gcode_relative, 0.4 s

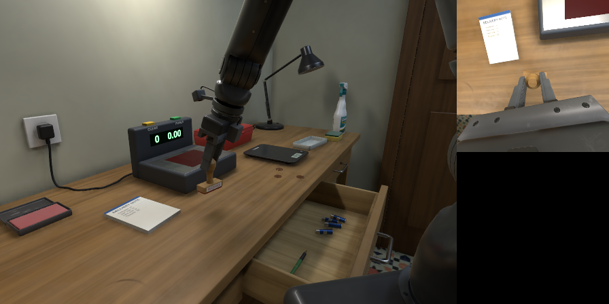R 459 275 270, 20 28 -94, 81 -59 0, 28. Camera -142 342 480, 94 -18 -29, -18 -98 0

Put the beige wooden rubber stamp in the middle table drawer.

G91 G1 X0.4 Y-92.2 Z-10.6 A-0.4 B-0.2 C3.0 S0.3
